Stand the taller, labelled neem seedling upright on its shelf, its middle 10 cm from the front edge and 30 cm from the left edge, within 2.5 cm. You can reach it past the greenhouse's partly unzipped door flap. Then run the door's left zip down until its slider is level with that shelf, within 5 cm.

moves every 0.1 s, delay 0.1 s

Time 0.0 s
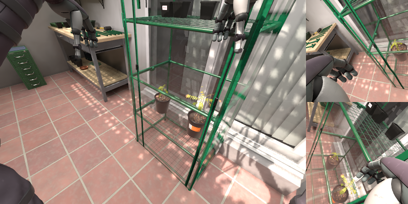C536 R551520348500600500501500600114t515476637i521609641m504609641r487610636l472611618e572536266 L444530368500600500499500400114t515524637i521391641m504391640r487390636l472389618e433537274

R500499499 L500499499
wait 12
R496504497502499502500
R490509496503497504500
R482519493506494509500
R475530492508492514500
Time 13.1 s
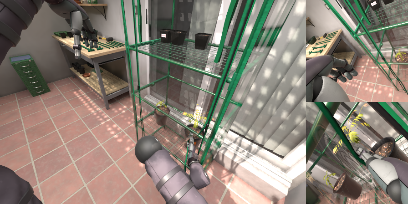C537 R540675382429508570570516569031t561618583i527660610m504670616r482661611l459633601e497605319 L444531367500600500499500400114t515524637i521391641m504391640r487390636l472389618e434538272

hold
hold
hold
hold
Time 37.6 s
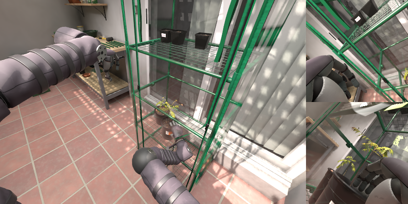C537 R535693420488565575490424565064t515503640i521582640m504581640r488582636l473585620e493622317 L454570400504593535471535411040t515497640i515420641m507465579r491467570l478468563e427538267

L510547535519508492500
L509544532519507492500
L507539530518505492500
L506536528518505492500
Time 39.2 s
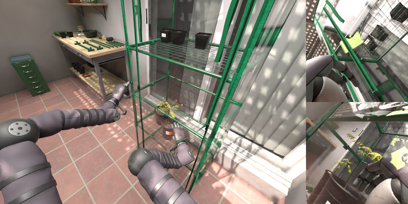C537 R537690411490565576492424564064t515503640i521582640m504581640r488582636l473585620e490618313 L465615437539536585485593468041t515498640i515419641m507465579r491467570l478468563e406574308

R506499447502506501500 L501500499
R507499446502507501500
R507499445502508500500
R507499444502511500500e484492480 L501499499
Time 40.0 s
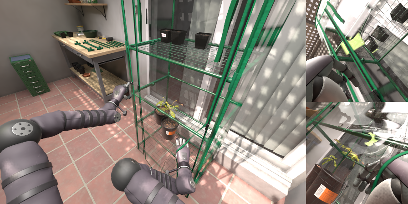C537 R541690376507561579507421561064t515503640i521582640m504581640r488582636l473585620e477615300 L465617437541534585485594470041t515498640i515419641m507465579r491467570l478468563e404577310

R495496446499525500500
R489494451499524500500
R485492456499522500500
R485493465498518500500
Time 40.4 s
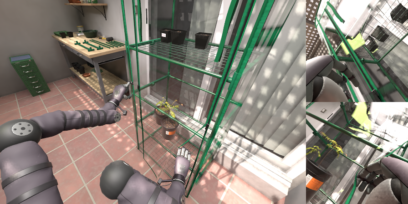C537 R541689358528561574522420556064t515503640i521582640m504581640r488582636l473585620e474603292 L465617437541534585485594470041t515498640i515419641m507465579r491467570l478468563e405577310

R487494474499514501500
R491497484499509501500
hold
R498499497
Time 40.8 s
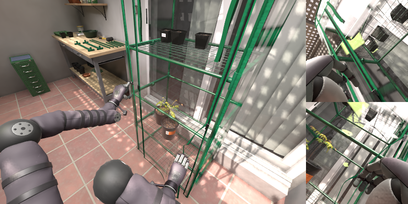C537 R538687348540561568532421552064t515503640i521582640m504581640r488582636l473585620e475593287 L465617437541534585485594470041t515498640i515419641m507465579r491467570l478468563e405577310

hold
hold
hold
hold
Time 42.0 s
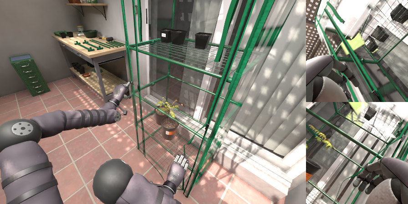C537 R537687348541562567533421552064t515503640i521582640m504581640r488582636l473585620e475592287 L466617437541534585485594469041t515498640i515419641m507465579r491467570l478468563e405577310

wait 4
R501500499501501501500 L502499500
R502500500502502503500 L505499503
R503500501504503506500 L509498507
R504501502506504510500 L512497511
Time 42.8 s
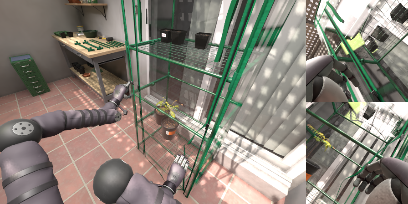C537 R537687348541562567535421551064t515503640i521582640m504581640r488582636l473585620e475592287 L466617438541534585485594469041t515498640i515419641m507465579r491467570l478468563e405577311

R504501502509506513500 L515497514
R505502502510507515500 L517500515
R505502502511508516500 L515504514
R505502502511508517500 L512508510500500500500
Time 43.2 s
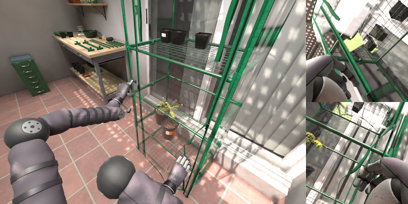C537 R538687349537560571549423541064t515503640i521582640m504581640r488582636l473585620e477592290 L471616443541534585485594469041t515498640i515419641m507465579r491467570l478468563e408579314

R506502502511508517500 L507514506499500500500
R506502502511508517500 L504518502
R505502503511508517500 L502523500499500501500
R505502503511508517500 L501527499499500501500
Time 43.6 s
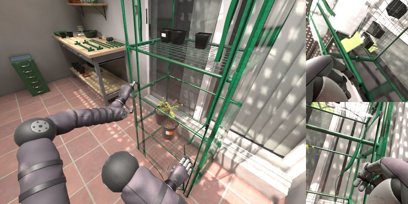C537 R539688350532558575566429526064t515503640i521582640m504581640r488582636l473585620e479592293 L473621445541535584485594469041t515498640i515419641m507465579r491467570l478468563e409583317

R505502503511508517500 L501532499498500501500
R506503503512508517500 L501538499497500501500
R506503503512508517500 L501541499497500501500i500503500
R505503503511507517500 L501544499497500502500i500504500
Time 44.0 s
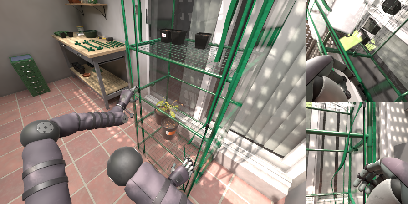C537 R541689351528553580580441511064t515503640i521582640m504581640r488582636l473585620e481592297 L473631445541536584484593467042t515498640i515416641m507465579r491467570l478468563e409587320

R505503502511508517500 L501545500497500502500
R505502502511508517500e506497506 L501545500497500502500i500505500
R505503503511508517500 L501546499497500501500
R505503503511508517500 L500546499496500501500i501505500
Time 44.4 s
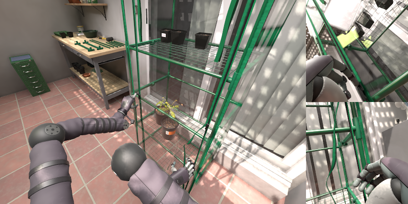C537 R542689352526548584590457497064t515503640i521582640m504581640r488582636l473585620e483591299 L473645444540539583483592465042t515498640i515418641m507465579r491467570l478468563e409594323

R505503503511508517500 L500546499
R504503502511508517500 L500545499497500502500
R504502503511507517500 L500546499497500502500
R504502503511507517500 L501545499497500502500
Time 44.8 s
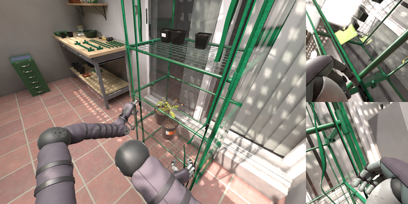C537 R543690354525542587596476484064t515503640i521582640m504581640r488582636l473585620e486590301 L472660444539542582482591462041t515498640i515419641m507465579r491467570l478468563e410603326

R504503503510507516500 L501545499497500502500i500504500e502531507
R504502502509507514500 L501545499497500502500
R503502501507505511500 L500545499497500501500
R502501501505504507500 L500545499497500501500
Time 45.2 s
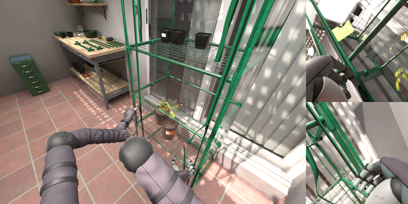C537 R544691355525536590597495475064t515503640i521582640m504581640r488582636l473585620e488589304 L473675444539545580480589460041t515498640i515419641m507465579r491467570l478468563e411612328

R502501500503502504500 L500545498497500501500
R501500500 L500545498497500502500
L500545499497500502500
L501544499497500502500i500503499
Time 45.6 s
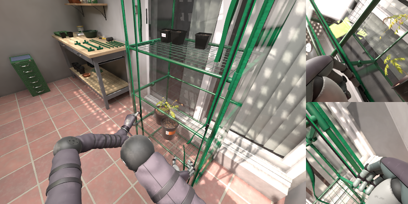C537 R545690356524534591597500474064t515503640i521582640m504581640r488582636l473585620e490587305 L472688444537548580479588457041t515498640i515419641m507465579r491467570l478468563e413620329

L501544499497500502500
L500544499497499501500
L500544499497499501500
L500544499497500501500
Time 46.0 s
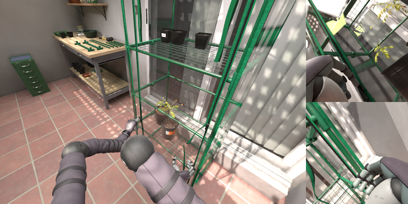C537 R545690356524534591597500474064t515503640i521582640m504581640r488582636l473585620e490587305 L472702444537551578478586454041t515498640i515419640m507465579r491467570l478468563e417630330

L500542499497500502500i500503500
L501538499
L501533499498500502500
L501528499498500501500i500503501
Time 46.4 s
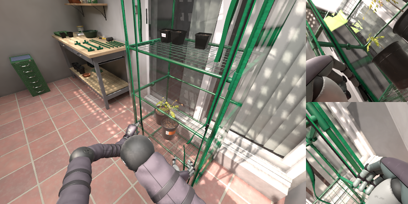C537 R545690356524534591597500474064t515503640i521582640m504581640r488582636l473585620e490587305 L472716443536553577477585452041t515498640i515419640m507465579r491467570l478468563e421640331

L501523500498500501500
L501520500
L501516500
L501515499499500501500
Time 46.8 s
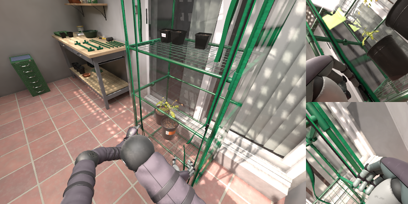C537 R545690356524534591597500474064t515503640i521582640m504581640r488582636l473585620e490587305 L471723443536554576477584451041t515498640i515420641m507465579r491467570l478468563e425647330

L501510500i500502500
L501507500
hold
Li501501500
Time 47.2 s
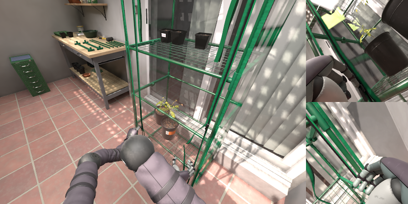C537 R545691355525534591596500473064t515503640i521582640m504581640r488582636l473585620e489589304 L472729443536555575476584451040t515498640i514420641m507465579r491467570l478468563e426652330

hold
hold
L501500499499500500500i501500500
hold
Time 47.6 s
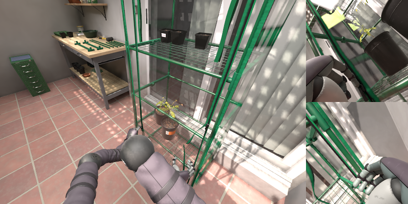C537 R545690356524534591597500474064t515503640i521582640m504581640r488582636l473585620e490587305 L471727443535555576477584450040t515498640i515420641m507465579r491467570l478468563e427651329

hold
L501499500
hold
hold
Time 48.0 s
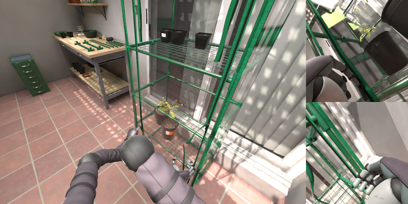C537 R545691355525534591596500473064t515503640i521582640m504581640r488582636l473585620e489589304 L472729443536555575476583450041t515498640i515419641m507465579r491467570l478468563e426653330

hold
Li500501500
hold
hold
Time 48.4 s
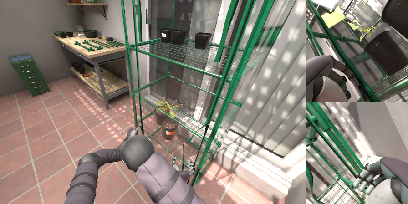C537 R545691355525534591596500473064t515503640i521582640m504581640r488582636l473585620e489589304 L472729443536555575476583450041t515498640i515419640m507465579r491467570l478468563e426653330

hold
hold
hold
hold
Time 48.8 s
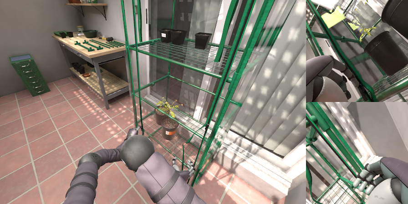C537 R545691355525534591596500473064t515503640i521582640m504581640r488582636l473585620e489589304 L472729443536555575476583450041t515498640i515419640m507465579r491467570l478468563e426653330

hold
Li501500500
hold
hold
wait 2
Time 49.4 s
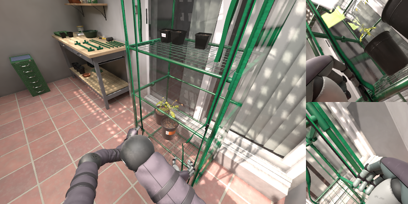C537 R545691355525534591596500473064t515503640i521582640m504581640r488582636l473585620e489589304 L472729443536555575476583450041t515498640i515419640m507465579r491467570l478468563e426653330

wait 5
Li500500501
hold
Rt500491500i500508500m500509500r500508500l500507500 L501499499
R500500500t500480500i500520500m500521500r500519500l500520500 L500498499
R499500501500499500500t500475498i500523500m500526500r500523500l500521499 L499496498
R497501502501498500500i500518500r500519499 L496492496
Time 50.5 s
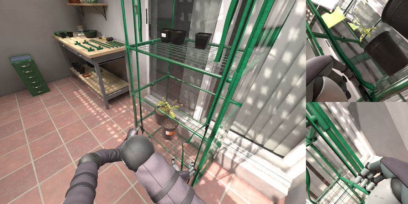C537 R545691355525534591596500473094t515488640i521596641m504596641r487596637l472600621e489589304 L472729443536555575476583450041t515498640i515419641m507465579r491467570l478468563e426652330

R496502503i500509500 L493488493
R494503504502497500500t500498499 L489483489
R494504505502497500500m500501500r500501500 L486481486501500500500e475479496
R493504505503496500500l500501500 L483479482e470476493
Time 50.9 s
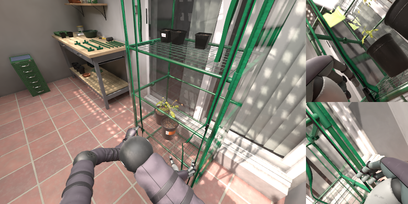C537 R543692356523533592597500475114t515476637i521609641m504609640r487610636l472607620e488590304 L470726441536556575476583450041t515498640i515419641m507465579r491467570l478468563e422648330

R493504505503496499500 L480477478t500508500i500491500
R493504505l500502499 L478476474502500499500t500520500i500479500
R493504506502497499500l500503499 L476475470t500525497i500474499
R494504507502496500500 L474475466502500499500
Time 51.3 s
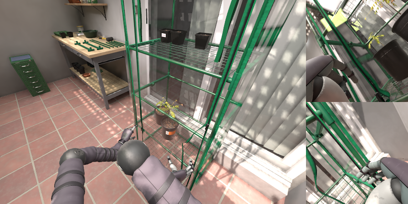C537 R541692359519530594598500480114t515476637i521609641m504609640r487610636l472609619e487591304 L463717434535554576477584451064t515513641i515403642m507465579r491467570l478468563e413638327

R495504509503496500500 L473474463502501499500
R499504512503496500500 L473474461503501499500
R502503515503495500500 L474475462t500501500
R506503519503495500500 L476476464502500499500
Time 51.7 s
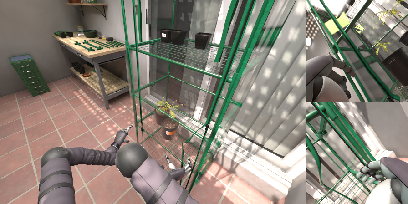C537 R539693363515527595599500485114t515476637i521609641m504609640r487610636l472610619e486595304 L454709422536552577478585453082t515524637i515391640m507465579r491467570l478468563e402628322

R508502521503495500500 L479479469502500499500
R509503523503495500500 L484484476
R509502523504494500500 L489489484
R509502521504492499500
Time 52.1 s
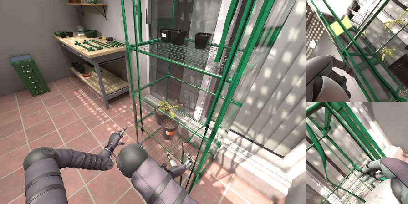C537 R541694370509524597600501490114t515476637i521609641m504609640r487610636l472610619e486599305 L447703412536550578479586454082t515525637i515391640m507465579r491467570l478468563e394620316

R507502519504489500500e494521500
R503502515503486500500
R501502511503482500500
R499502508502480500500
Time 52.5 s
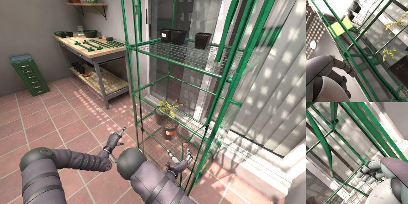C537 R542695376497520598600501503114t515476637i521609641m504609640r487610636l472610619e484605306 L446702411536550578479586455082t515525637i515391640m507465579r491467570l478468563e393619315

R499502505502478500500
R498501502502477500500
R498501499501476500500
R498501497501476500500e497536498
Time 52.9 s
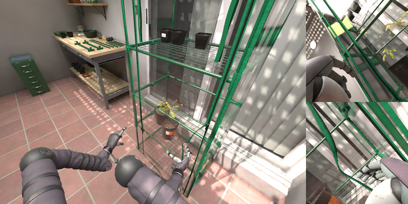C537 R540695378473517595596500528114t515476637i521609641m504609640r487610636l472610619e482614304 L446702411536550578479586455082t515525637i515391640m507465579r491467570l478468563e393619315

R497502495500477501500
R497502492500480501500e506527506
R496501489500483501500e510516511
R495500486500486500500e509510510
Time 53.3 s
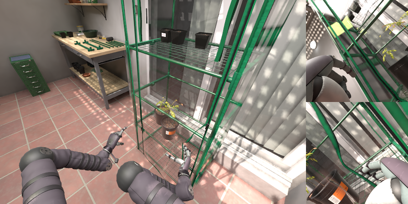C537 R538697375451517586587500550114t515476637i521609641m504609640r487610636l472610619e480626304 L446703411537550578478587455082t515525637i515391640m507465579r491467570l478468563e392620316

R495500484500489500500e508503510
R494499485500492500500e506501507
R495499486501494500500e505498507
R496499489
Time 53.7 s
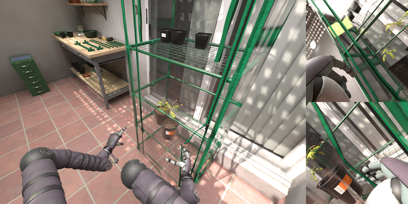C537 R536696371440517578580500561114t515476637i521609641m504609640r487610636l472610619e484627308 L446702411536550578479587455082t515525637i515391640m507465579r491467570l478468563e393619315

R497499492500497500500
hold
hold
hold
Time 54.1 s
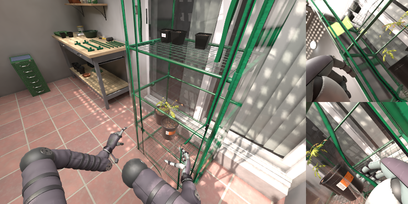C537 R534696369438517576578500563114t515476637i521609641m504609640r487610636l472610619e485627309 L446702411536550578479587455082t515525637i515391640m507465579r491467570l478468563e393619315

hold
hold
hold
hold
hold
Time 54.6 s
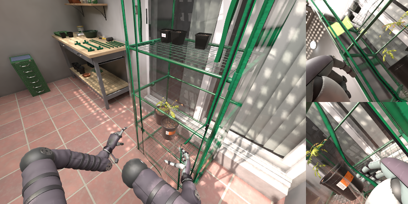C537 R534696369438517576578500563114t515476637i521609641m504609640r487610636l472610619e485627308 L446702411536550578479587455082t515525637i515391640m507465579r491467570l478468563e393619315

hold
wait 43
Rt500512502i500495500m500495500r500495500l500495502
R501500499501501500500
R502500499t500510502i500495500m500495500r500495500l500495501
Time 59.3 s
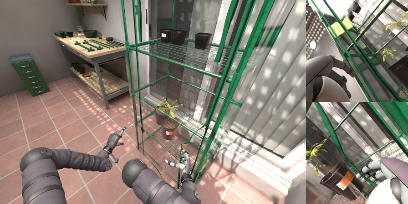C537 R534696369438517576578500563109t515482639i521606641m504607640r487607636l472605621e485627308 L446702411536550578479587455082t515525637i515391640m507465579r491467570l478468563e393619315

R502500499500502500500t500506501i500495500m500495500r500494500l500499498
R502499499500503500500t500506500i500495500m500495500
R502499499500503500500i500495500m500495500r500494500
R503499499500503500500t500503500i500495500m500495500r500494500l500498499
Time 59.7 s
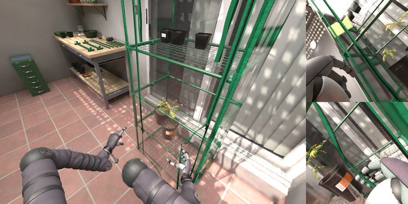C537 R535696369440517578579500561093t515492640i521600641m504600640r488601636l473601621e485626309 L446702411536550578479587455082t515525637i515391640m507465579r491467570l478468563e393619315

R503499500500503501500t500505500i500495500m500495500r500494500l500495500
R503499500500503501500t500505500i500495500m500495500r500495500l500495500
R502499500500503500500t500504500i500495500m500495500r500495500l500495500
R503499499500504500500t500505500i500495500m500495500r500495500l500495500
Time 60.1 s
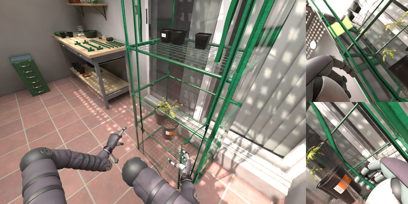C537 R536696369442517580581500559081t515498640i521594640m504594640r488593636l473595621e485625309 L446702411536550578479587455082t515525637i515391640m507465579r491467570l478468563e393619315

R503499499500504500500t500505500i500495500m500495500r500495500l500495500
Ri500495500m500495500r500495500l500495500
R502499499500503500500t500502500i500495500m500495500r500495500l500495500
R502499499500503500500t500502500i500495500m500495500r500495500l500495500
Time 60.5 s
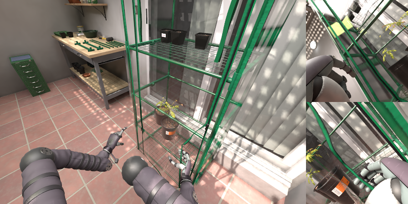C537 R537696369445517582583500555070t515503640i521587640m504587640r488587636l473589621e485623309 L446702411536550578479587455082t515525637i515391640m507465579r491467570l478468563e393619315

R503499499500504500500i500495500m500495500r500495500l500495500
Rt500497500i500495500m500495500r500495500l500495500
R503500500500503500500i500495500m500495500r500495500l500495500
R503499500500503500500i500495500m500495500r500495500l500495500
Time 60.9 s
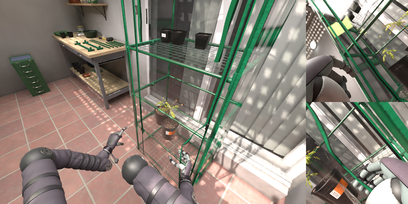C537 R537696369448517584585500552064t515502640i521581640m504581641r488580636l473582621e485622309 L446702411536550578479587455082t515525637i515391640m507465579r491467570l478468563e393619315

R503499499500504500500i500495500m500495500r500495500l500495500
R503499499t500499500i500495500m500495500r500495500l500495500
R502499499500503500500i500495500m500495500r500495500l500495500
R502499500501503500500i500495500m500495500r500495500l500495500
